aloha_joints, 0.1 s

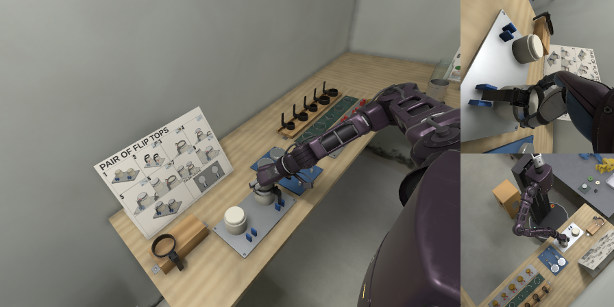R joints 49 72 -86 115 19 -31 18, 452 -257 885, 38 -29 -88, 61 79 0, 63, tips 13 1 105, 20 77 106, 5 77 105, -8 35 48, -18 34 44. Torso joints 739. Base. Camera 165 205 1512, 51 -56 -65, -80 -59 -12
[0.856, 1.253, -1.493, 2.010, 0.335, -0.533, 0.312, 0.79, 0.013, 0.001, 0.105, 0.020, 0.077, 0.106, 0.005, 0.077, 0.105, -0.008, 0.035, 0.048, -0.018, 0.034, 0.044, 0.739, 0.000, 0.000, 0.000]

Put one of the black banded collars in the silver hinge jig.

[0.834, 1.242, -1.487, 1.992, 0.308, -0.522, 0.328, 0.60, 0.015, 0.039, 0.100, 0.019, 0.058, 0.105, 0.005, 0.057, 0.101, -0.008, 0.035, 0.048, -0.018, 0.034, 0.044, 0.739, 0.000, 0.000, 0.000]
